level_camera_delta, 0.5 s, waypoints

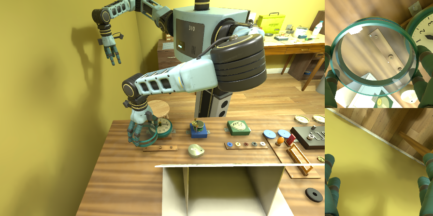R -317 326 879, 0 100 0, 49 0 -87, 112, tips 19 -66 131, 19 66 131, -19 66 131, -19 -66 131. L -104 470 420, 0 100 -1, 60 1 80, 104, tips 19 54 132, 19 -67 130, -19 -66 130, -19 53 133. Base. Camera 1444, -4 64 77, 100 6 0

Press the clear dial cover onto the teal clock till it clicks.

R500500501500500500500 L557519600501500499485t500487502i500524506m500518505r500477502 B500500500
